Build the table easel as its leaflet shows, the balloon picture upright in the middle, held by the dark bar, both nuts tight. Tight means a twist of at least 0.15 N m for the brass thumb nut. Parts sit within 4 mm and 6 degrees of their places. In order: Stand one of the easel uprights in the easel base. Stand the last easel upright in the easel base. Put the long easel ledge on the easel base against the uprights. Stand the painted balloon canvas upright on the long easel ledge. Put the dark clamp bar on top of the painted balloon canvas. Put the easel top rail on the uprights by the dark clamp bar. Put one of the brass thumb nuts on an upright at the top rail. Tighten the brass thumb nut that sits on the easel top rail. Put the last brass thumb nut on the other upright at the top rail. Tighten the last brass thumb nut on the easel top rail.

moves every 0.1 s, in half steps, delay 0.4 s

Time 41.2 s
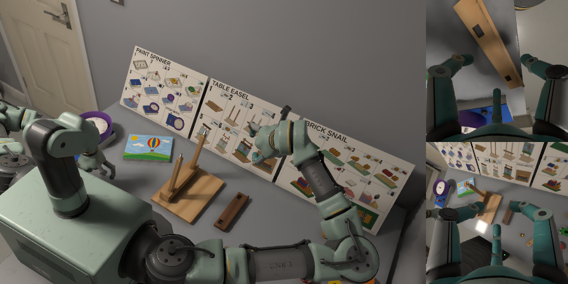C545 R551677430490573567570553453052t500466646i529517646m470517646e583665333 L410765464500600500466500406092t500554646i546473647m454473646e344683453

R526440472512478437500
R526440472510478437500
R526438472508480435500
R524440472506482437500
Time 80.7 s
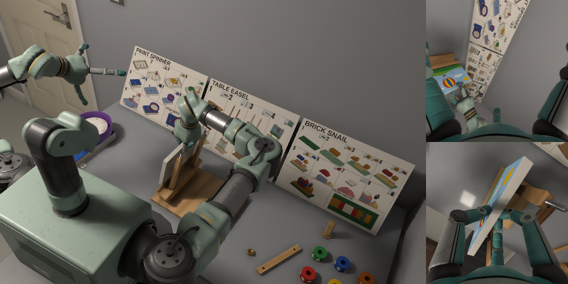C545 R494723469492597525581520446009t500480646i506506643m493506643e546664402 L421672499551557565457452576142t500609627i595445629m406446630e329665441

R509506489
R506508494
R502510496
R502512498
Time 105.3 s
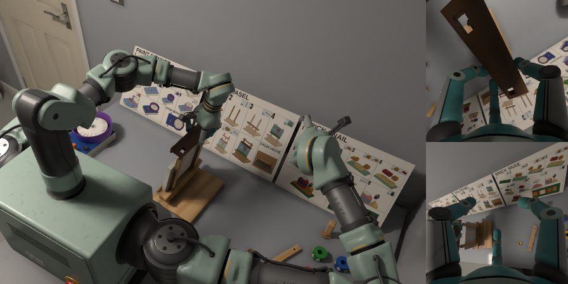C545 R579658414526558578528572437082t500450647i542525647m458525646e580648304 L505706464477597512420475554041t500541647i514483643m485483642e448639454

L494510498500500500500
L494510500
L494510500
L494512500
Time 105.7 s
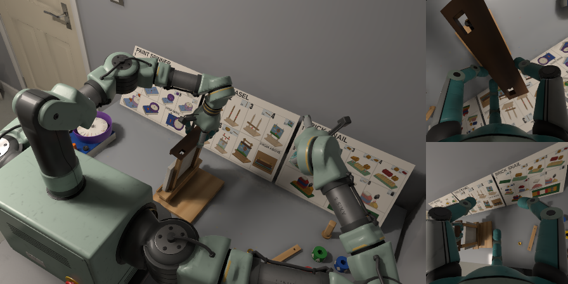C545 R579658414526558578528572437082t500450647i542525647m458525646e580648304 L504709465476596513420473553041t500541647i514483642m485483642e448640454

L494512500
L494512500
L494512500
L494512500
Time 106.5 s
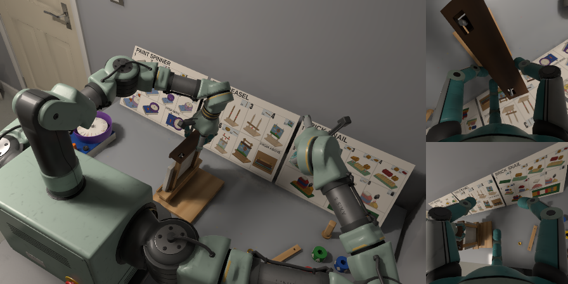C545 R579658414526558578528572437082t500450647i542525647m458525646e580648304 L504714465476596512420473553041t500541647i514483642m485483642e448643455

L494512500
L494512500
L494512500
L494512500
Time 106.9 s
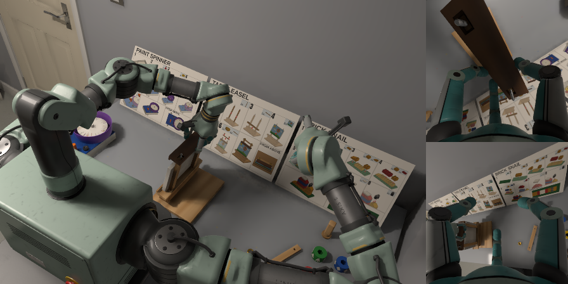C545 R579658414526558578528572437082t500450647i542525647m458525646e580648304 L503716465476596512420473553041t500541647i514483642m485483642e447645456

L494512500
L494510500
L494510500
L494512500
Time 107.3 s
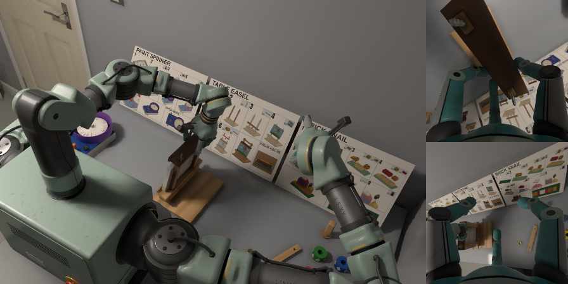C545 R579658414526558578528572437082t500450647i542525647m458525646e580648304 L503719465476596512420473553041t500541647i514483642m485483642e447647456

L494512500
L494512500
L494510500
L494512500
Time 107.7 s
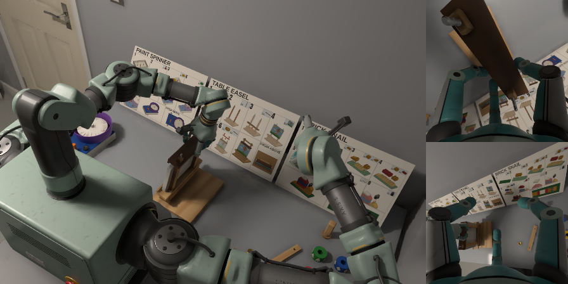C545 R579658414526558578528572437082t500450647i542525647m458525646e580648304 L502721466476596512420473554041t500541647i514483642m485483642e447648456

L494512500
L494512498
L494512498
L494512498
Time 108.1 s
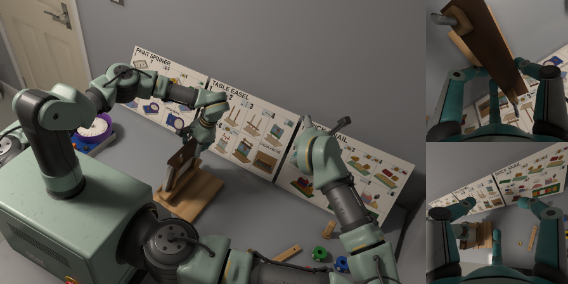C545 R579658414526558578528572437082t500450647i542525647m458525646e580648304 L502723466476596512420473553041t500541647i514483642m485483642e447650456

L496496498
hold
hold
hold
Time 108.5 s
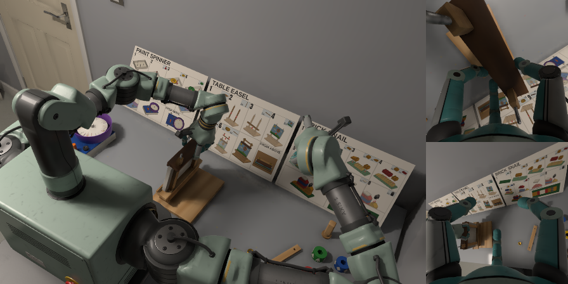C545 R579658413526557578528572437082t500450647i542525647m458525646e580648304 L502725466476596513420473553041t500541647i514483642m486483642e447651456

hold
hold
R495526492492498501500t500502499i499499499m501499500 Lt500480495i495507497m505507498
R497558486482496499500t500510499i491495499m509495500 L496498498t500491498i498504499m502504499
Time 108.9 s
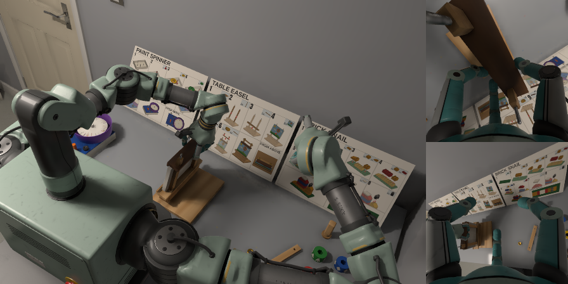C545 R579658414526558578528572437082t500450647i542525647m458525646e580648304 L501725466476596512420473553041t500541647i514483642m486483642e447651456

R499598478470492500500t500512500i490494500m510494500 Lt500501500i501500500m499500500
R498618474464490500500t500512500i490494500m510494500 Lt500502500i502500500m498500500
R498634470460490503500t500505499i494496499m506496499 Lt500503500i503499500m497499500
R498638470458488503500t500502500i498499500m502498500 L498494498t500503500i504499500m496499500
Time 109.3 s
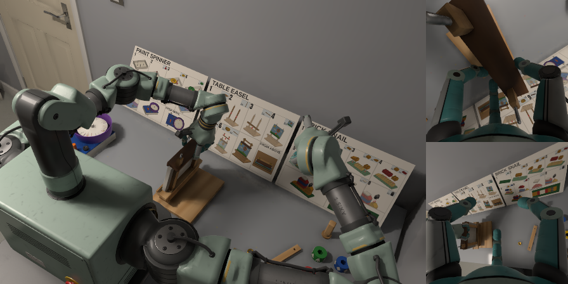C545 R579660413525559577529571436081t500451647i542524646m458525646e580648304 L501725466476596513420473553041t500541647i514483642m486483642e446651456

R498640470458488503500t500506499i494496499m506496499 L502474496t500509500i518493503m482494503
R498638472458486503500t500514497i485491495m516491495 L506446494t500510500i523493504m478493504
R498638472458488505500t500503499i496498499m505497499 L511416489t500506499i521495503m480495503
R498638470458486505500t500496501i504503501m496502501 L511394487t500499500m487498502
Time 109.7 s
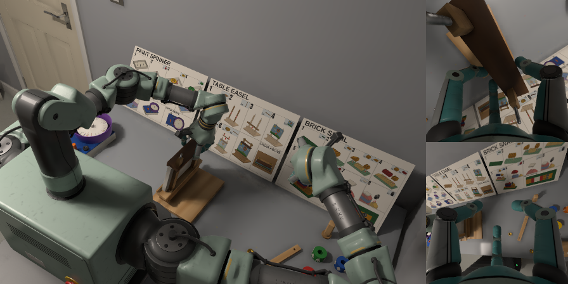C545 R579681409521574564532557424056t500464646i531518646m469518646e580651303 L501725466476596512420473553046t500544647i516481642m484481642e446651456

R498640470460486507500m491505503e509524544 L501382490502504498500t500496500i506500501
R498640470460486507500i506503502 L486376497504510496500
R498638472460486507500i502501501 L458374509507518491500t500498500i502500501m498500500
R496638472460484507500 L435374520509524487500i501500500
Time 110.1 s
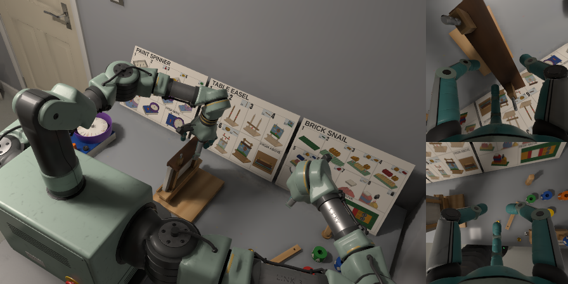C545 R579705404515587546537538415037t500472645i523513644m478513644e581655308 L503716465476596512420473553079t500553647i538476646m463476646e448643455

R496638472460484509500 L416378530513528485500
R496638472462484508500 L406382534515532483500
R498632476466488508500 L400388537517534483500
R499624480474490508500 L396394537519536483500
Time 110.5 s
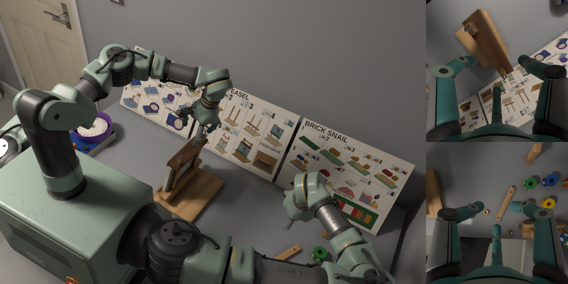C545 R580729398508596526543520412053t500465646i530517646m470517646e582660316 L501696465480597517423474558082t500549647i542476647m458476647e439628457

R499600486484494505500 L390404539523538484500
R497576492 L384412542525540484500
R498542496 L377420544529542484500
L373426546529542484500
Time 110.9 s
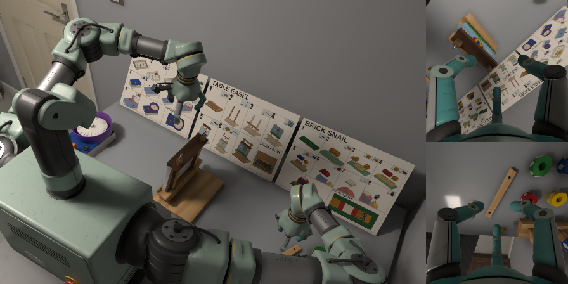C545 R579753394502600505550503414053t500465646i530517646m470517646e582669326 L486677472494596528432476569082t500549647i542476647m458476647e416616461

L369434549533542486500
L367442549535542486500
L363458551539542487500
L361476553541542487500
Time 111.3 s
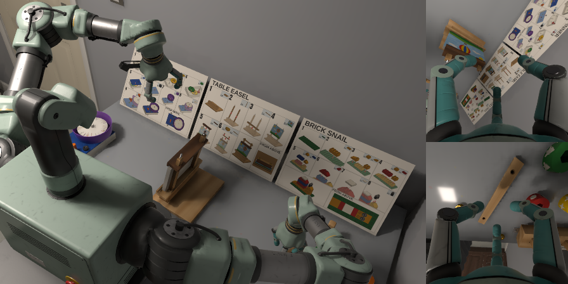C545 R579765392499600500552500415053t500465646i530517646m470517646e581673330 L471664478509592539445472578082t500549647i542476647m458476647e395611462

L361502553543542489500
L365522551543538489500
L381532544540532491500
L404530534534524494500
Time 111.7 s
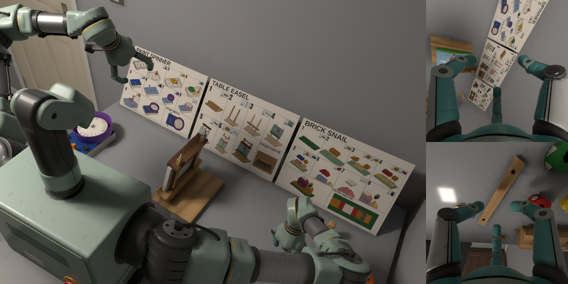C545 R579766392500600500552500415053t500465646i530517646m470517646e581674330 L447653488530579554464457583082t500549647i542476647m458476647e355620455

L441518520522514497500
hold
hold
hold
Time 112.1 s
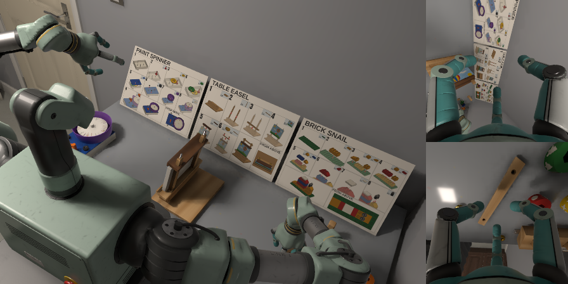C545 R579766392500600500552500415053t500465646i530517646m470517646e581674330 L426656497547562562479439577082t500549647i542476647m458476647e330639441

hold
hold
hold
hold
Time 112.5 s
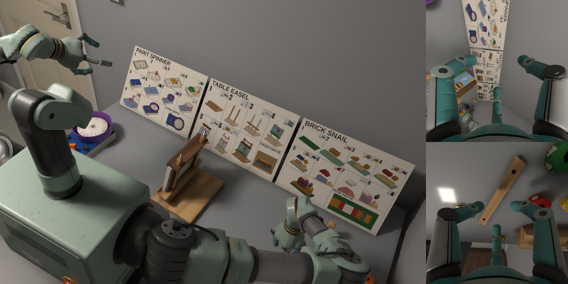C545 R579766392500600500552500415053t500465646i530517646m470517646e581674330 L420658499551557564482434573082t500549647i542476647m458476647e327643438

R500496498
R502498498
hold
hold
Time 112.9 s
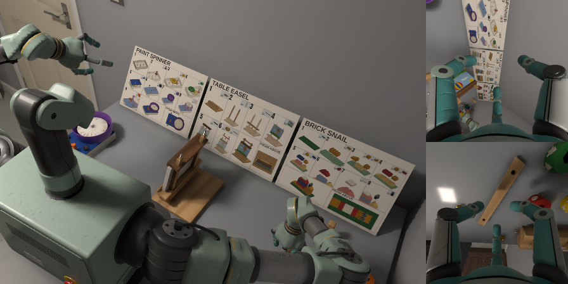C545 R579766392500600500552500415053t500465646i530517646m470517646e581674330 L421658499550558564482434573082t500549647i542476647m458476647e327643438

hold
R500522496
R502546496
R502560496
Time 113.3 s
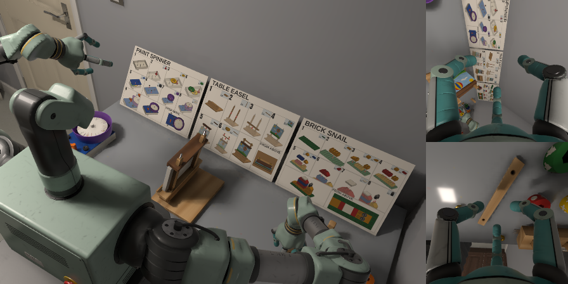C545 R580766392500600500552500415053t500465646i530517646m470517646e581674330 L421658499550558564481434573082t500549647i542476647m458476647e327643438

R502554496
R500546498
R500538498
R498526498
hold
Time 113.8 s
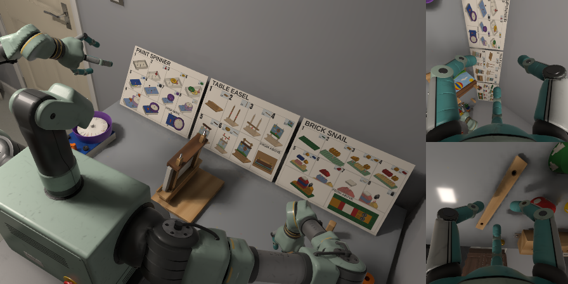C545 R580773392500600500552500415053t500465646i530517646m470517646e580678332 L421658499550558564481434573082t500549647i542476647m458476647e327643438

hold
hold
hold
hold
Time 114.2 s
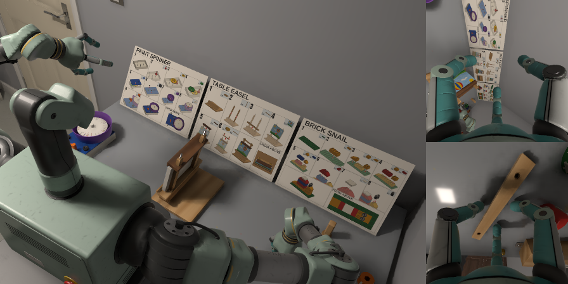C545 R580779392500600500552500415053t500465646i530517646m470517646e579681333 L421658499550558564482434573082t500549647i542476647m458476647e327643438

R500500496
hold
Rm499501500
R500500498
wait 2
R500500498t500504500i497499500m503499500
Rt500511500i490495500m510495500
Rt500511500
Rt500512500i490494500m510494500
Rt500505500i493496500m507496500
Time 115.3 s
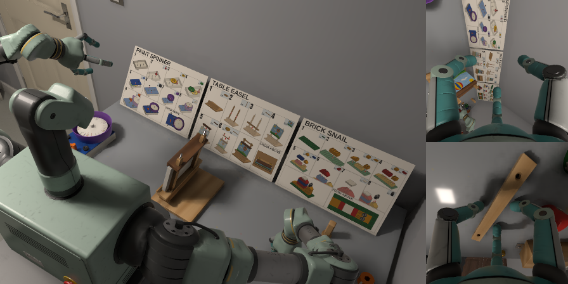C545 R580779392500600500552500415053t500465646i530517646m470517646e579681333 L420658499550558564481434573082t500549647i542476647m458476647e327643438

Rt500505498i494496497m506496497
Rt500510495i488492494m512492494
Rt500515493i485490491m515490491
Rt500514493
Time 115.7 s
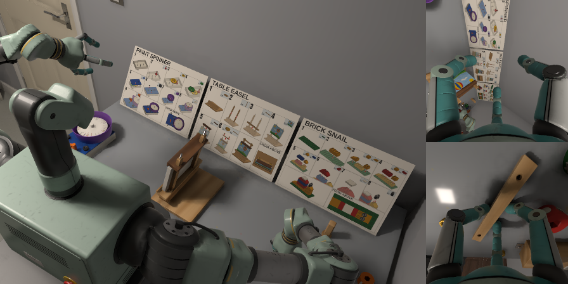C545 R580779392500600500552500415031t500477647i520512647m480512647e579681333 L420658499550558564481434573082t500549647i542476647m458476647e327643438

Rt500516494i489490494m510491494
Ri493491495
R500490498
R500476498
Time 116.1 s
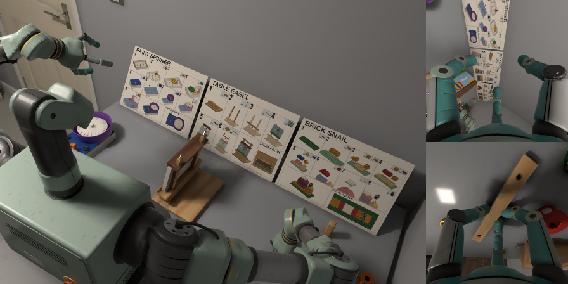C545 R580779392500600500552500415017t500478646i509510642m491510642e579681333 L421658499550558564481434573082t500549647i542476647m458476647e327643438

R498456500
R492436505
R477422518502496502500
R458414535502492504500
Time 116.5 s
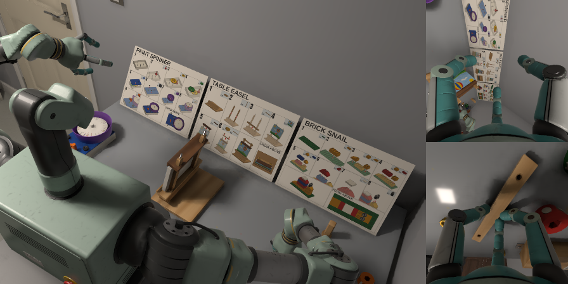C545 R580779392500600500552500415016t500478647i508510642m492510642e579681333 L421658499550558564481434573082t500549647i542476647m458476647e327643438

R437412554504490504500
R424414567504488506500e503472552
R417416574504486506500
R415416576505486508500
